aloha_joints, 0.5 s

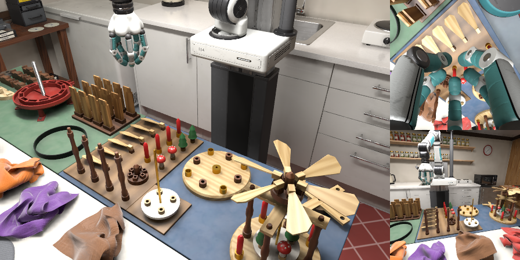R joints 15 4 119 0 56 -102, 489 -114 1122, -1 -1 -100, 5 100 -1, 24, tips 0 -20 147, 19 -6 147, 12 16 147, -12 16 147, -19 -6 147. Torso joints 753. Base. Camera 1142 616 1509, -66 -49 -57, -58 81 -2
[0.270, 0.067, 2.085, -0.007, 0.979, -1.787, 0.15, 0.000, -0.020, 0.147, 0.019, -0.006, 0.147, 0.012, 0.016, 0.147, -0.012, 0.016, 0.147, -0.019, -0.006, 0.147, 0.753, 0.000, 0.000, 0.000]

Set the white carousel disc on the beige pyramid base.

[0.035, 0.238, 1.903, -0.002, 0.987, -1.537, 0.15, 0.000, -0.020, 0.147, 0.019, -0.006, 0.147, 0.012, 0.016, 0.147, -0.012, 0.016, 0.147, -0.019, -0.006, 0.147, 0.753, 0.000, 0.000, 0.000]
